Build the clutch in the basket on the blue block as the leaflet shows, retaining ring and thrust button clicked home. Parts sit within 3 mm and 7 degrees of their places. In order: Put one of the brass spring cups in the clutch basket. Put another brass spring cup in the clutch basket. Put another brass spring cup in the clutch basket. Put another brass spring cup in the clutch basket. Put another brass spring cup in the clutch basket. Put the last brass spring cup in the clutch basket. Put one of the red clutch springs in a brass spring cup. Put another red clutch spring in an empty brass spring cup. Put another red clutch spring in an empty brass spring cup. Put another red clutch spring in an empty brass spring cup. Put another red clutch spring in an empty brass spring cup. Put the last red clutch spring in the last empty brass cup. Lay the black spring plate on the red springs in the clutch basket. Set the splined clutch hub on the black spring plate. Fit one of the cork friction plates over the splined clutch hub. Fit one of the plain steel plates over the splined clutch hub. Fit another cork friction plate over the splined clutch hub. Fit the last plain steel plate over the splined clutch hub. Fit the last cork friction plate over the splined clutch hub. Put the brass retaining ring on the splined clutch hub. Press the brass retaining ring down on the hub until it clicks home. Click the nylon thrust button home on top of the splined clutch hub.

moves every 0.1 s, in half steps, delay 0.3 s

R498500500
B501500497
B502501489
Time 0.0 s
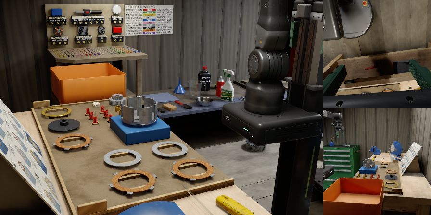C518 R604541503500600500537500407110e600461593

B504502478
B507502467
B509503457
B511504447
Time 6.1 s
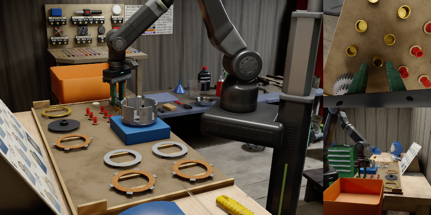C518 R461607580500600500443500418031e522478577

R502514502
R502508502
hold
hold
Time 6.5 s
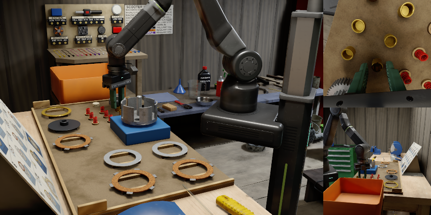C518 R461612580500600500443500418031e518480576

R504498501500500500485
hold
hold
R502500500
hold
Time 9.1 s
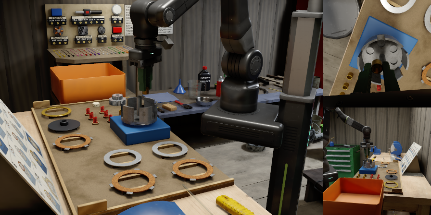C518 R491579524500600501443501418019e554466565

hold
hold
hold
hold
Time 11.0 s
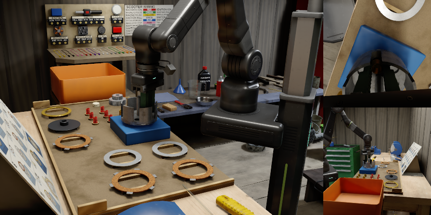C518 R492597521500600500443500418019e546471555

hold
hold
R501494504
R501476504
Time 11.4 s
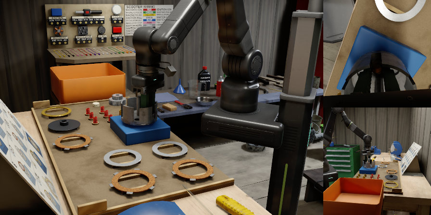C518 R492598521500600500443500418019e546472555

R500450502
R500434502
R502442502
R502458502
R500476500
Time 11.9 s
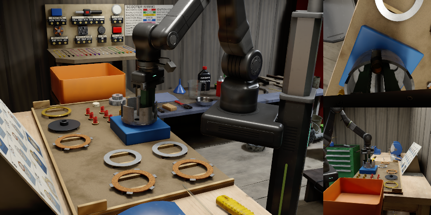C518 R492593521500600500443500418019e548470557

hold
hold
hold
R500510502497500497500
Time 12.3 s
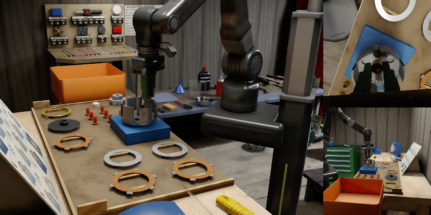C518 R492583521500600500443500418019e553467562

R500522502492500492500
R500534502492500490500
R500540502494500493500
R500540502497500497500
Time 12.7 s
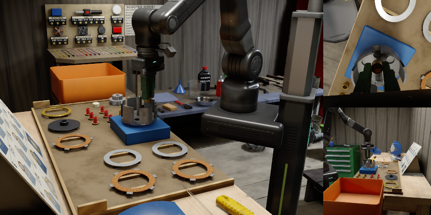C518 R492585521502600499443500418019e552468561

R502536502
R502530502
R502526502
R500518502
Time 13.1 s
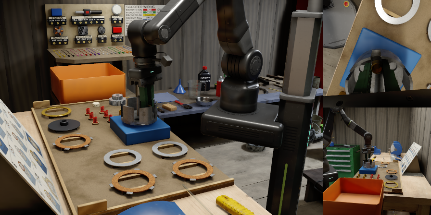C518 R492593521507600495443500418019e546470558

R500512502
R500510502
hold
hold
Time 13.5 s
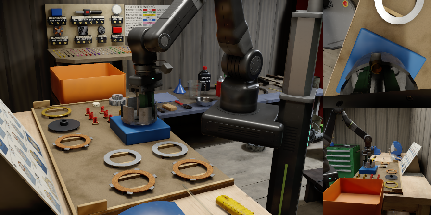C518 R492598521507600495443500418019e544472556

hold
R500498502500500500510
R500498502500500500505
hold
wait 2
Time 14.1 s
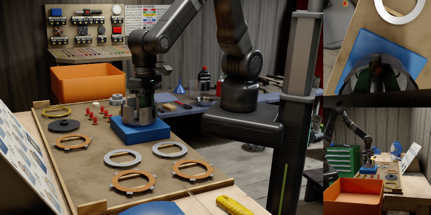C518 R492599521507600495443500418019e543473555

hold
hold
hold
R500478502
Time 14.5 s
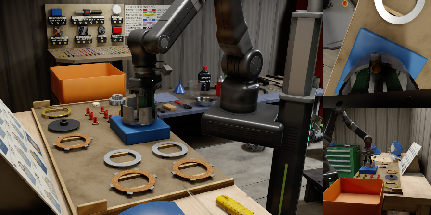C518 R492599521507600495443500418024e543473555

R500456502
R501436504
R499426506500500500507
R490434521500500502500
R480452539
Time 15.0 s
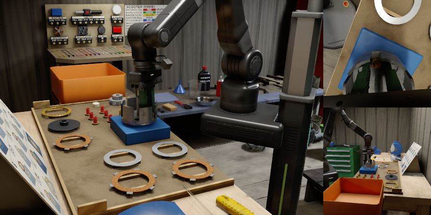C518 R492593521507600495443500418024e545471557

R468474560502500502500
R459494576503500503500
R457520583505500503500
R458538581505500503500
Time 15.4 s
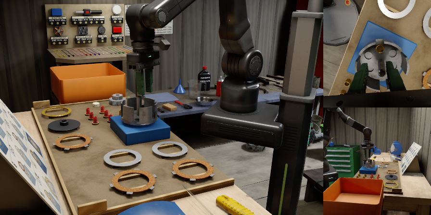C518 R489581527506600495443499418031e551467565

R460554572503500503500
R465566567503500505500
R470574558503500505500
R476576548503500503500
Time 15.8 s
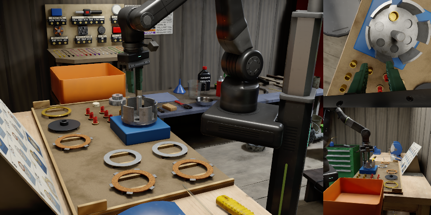C518 R479586543504600498443500418031e546468568

R483566536503500503500
R491548523
R496524511
hold
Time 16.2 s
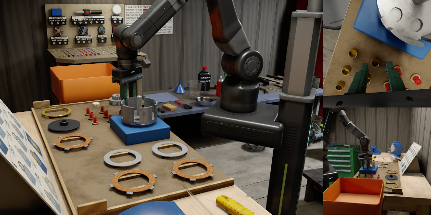C518 R473602555502600499443501418031e534473567

hold
hold
hold
hold
hold
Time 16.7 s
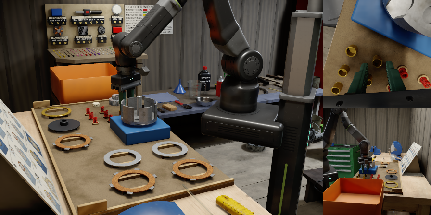C518 R472607557501600500443500418031e529476566

R504498499
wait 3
R502510502
R502522502
R502526502
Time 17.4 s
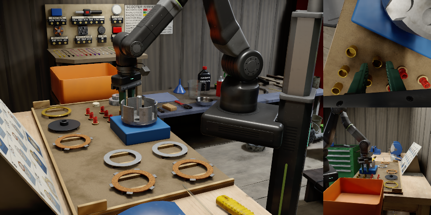C518 R472607557500600500443500418031e529475566

R502520502
R502516502
R500512502
R500506500
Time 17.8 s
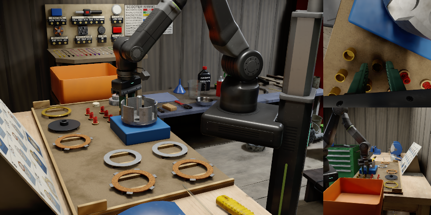C518 R472611557501600500443500418031e527477565

hold
hold
R502498502500500502485
hold
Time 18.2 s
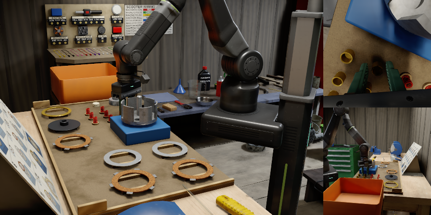C518 R472613557501600500443500418031e525479564

R502498502500500500500
hold
hold
hold
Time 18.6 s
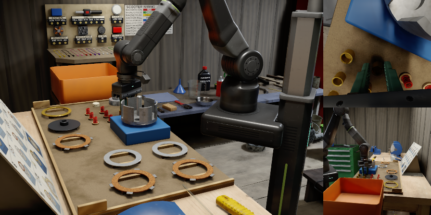C518 R472613557500600500443500418019e525478564

R502476502500500500496
R502450500500500500490
R502422491
R506406480
R512404463
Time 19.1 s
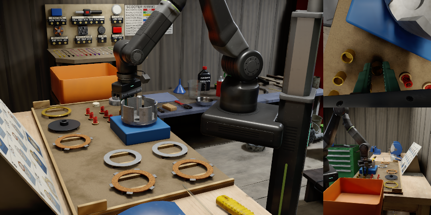C518 R472612557500600500443500418019e526478564

R514416442
R518438422
R520458412
R518482422
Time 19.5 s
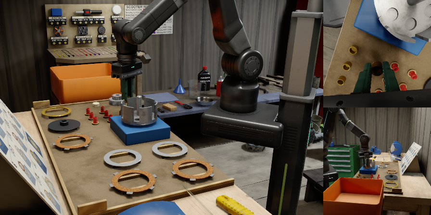C518 R473593552500600500443500418018e539470568

R514498444
R508502472
R504500491
hold
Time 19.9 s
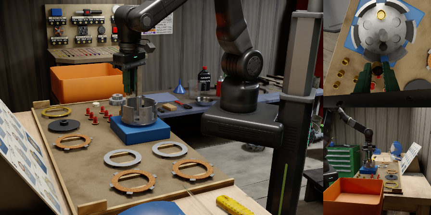C518 R477584535500600501443501418018e545469564

hold
hold
hold
R498498502
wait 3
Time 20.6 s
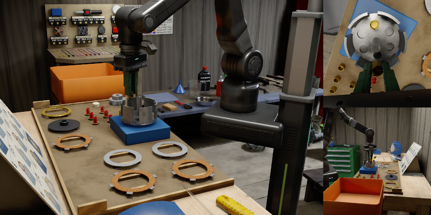C518 R478584531500600500443500418018e545470563

R502520502
R502540502
R502548502
R502546502
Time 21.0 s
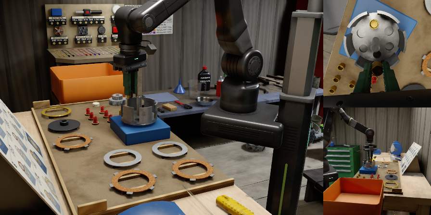C518 R478584531500600500443500418018e545470563

R502540502
R502532502
R502524502
R500518502
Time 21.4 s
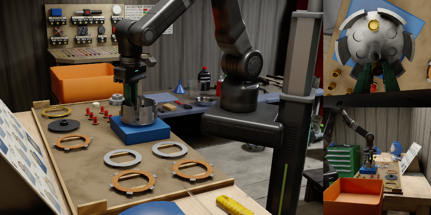C518 R478595531500600500443501418018e540472559

hold
hold
hold
R500498502500500500510
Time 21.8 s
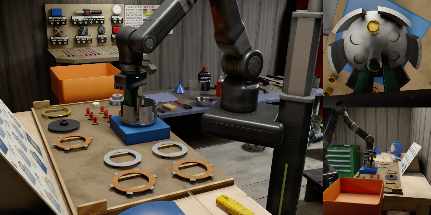C518 R478599531500600500443500418018e537474557

R500498502500500500505
hold
R500498502500500502500
hold
hold
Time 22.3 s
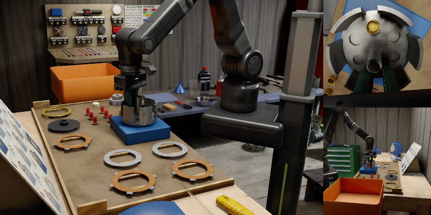C518 R478600531501600500443500418022e537474557

hold
R500474502
R500448502500500500507
R503430505
R503430512500496500500
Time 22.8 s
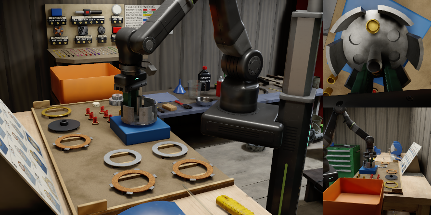C518 R478600531500600500443500418023e537474557

R503450532500494500500
R502480555500492500500
R503512579500488500500
R502534596500484500500
